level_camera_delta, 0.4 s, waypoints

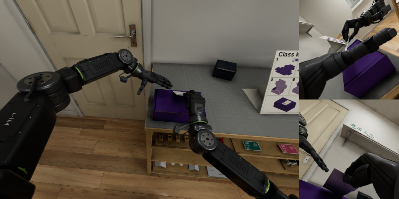R 153 390 394, -15 42 89, 21 -87 45, 0, tips 13 35 104, 18 43 105, 4 44 105, -10 43 101, -23 40 92. L 18 428 468, 21 98 -2, -97 21 11, 81, tips 103 -2 27, 23 -121 82, 4 -129 86, -15 -122 82, -33 -104 70. Base. Head 6 46. Camera 529, 0 72 69, 100 0 0

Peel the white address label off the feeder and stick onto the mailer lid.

R499528486501495502500t501507498i500494498m500497499r500499500l500500500 L546519491t499502499i500498498m500500500r500500500l500499499 B500500500
